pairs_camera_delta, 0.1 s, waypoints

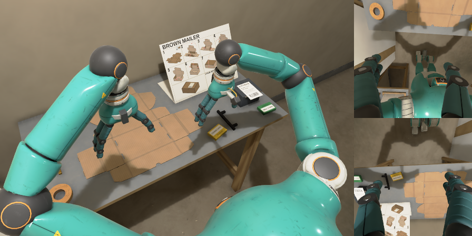R 137 -20 878, -1 67 74, -86 37 -34, 126, tips 0 -75 146, 12 74 147, -12 74 147. L -135 54 676, -1 68 74, 86 -37 35, 126, tips 0 75 145, 12 -74 147, -12 -74 147. Base. Camera 930, 1 -68 -74

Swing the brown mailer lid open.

R: position x=+1 y=+0 z=+0 rotation rx=-0.3 ry=-0.1 rz=+0.1 | L: position x=+1 y=+0 z=+0 rotation rx=+0.0 ry=-0.1 rz=+0.1 | base forward=+10 left=+19 turn_left=-0.3
